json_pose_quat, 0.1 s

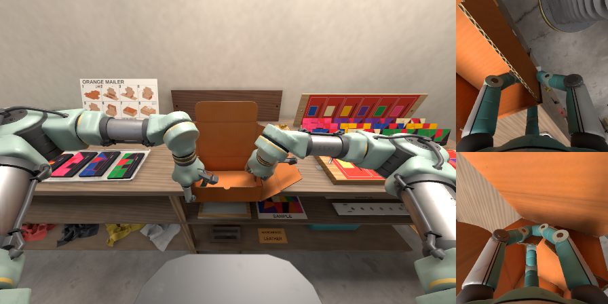R 521 -109 46, 48 1 -87, -77 48 -42, 0, tips 0 -5 145, 5 3 145, -9 4 146. L 430 113 35, 1 -2 -100, -100 0 -1, 14, tips 0 16 143, 11 -8 142, -13 -6 143. Base. Head 0 37. Camera 113 0 452, 79 0 -61, 0 -100 0
{"right": {"position": [0.521, -0.109, 0.046], "rotation": [0.217, -0.493, 0.834, -0.124], "gripper": 0.000, "thumb": [0.000, -0.005, 0.145], "index": [0.005, 0.003, 0.145], "middle": [-0.009, 0.004, 0.146]}, "left": {"position": [0.430, 0.113, 0.035], "rotation": [0.003, 0.706, -0.708, 0.008], "gripper": 0.014, "thumb": [0.000, 0.016, 0.143], "index": [0.011, -0.008, 0.142], "middle": [-0.013, -0.006, 0.143]}, "base": [0.000, 0.000, 0.000], "head": [0.000, 0.650]}

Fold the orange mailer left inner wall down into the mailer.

{"right": {"position": [0.521, -0.109, 0.045], "rotation": [0.216, -0.492, 0.834, -0.125], "gripper": 0.044, "thumb": [0.000, 0.023, 0.122], "index": [-0.030, -0.017, 0.109], "middle": [0.030, -0.017, 0.107]}, "left": {"rotation": [0.003, 0.706, -0.708, 0.007], "gripper": 0.000, "thumb": [-0.001, -0.001, 0.133], "index": [-0.004, 0.002, 0.132], "middle": [0.012, 0.009, 0.124]}, "head": [-0.001, 0.650]}
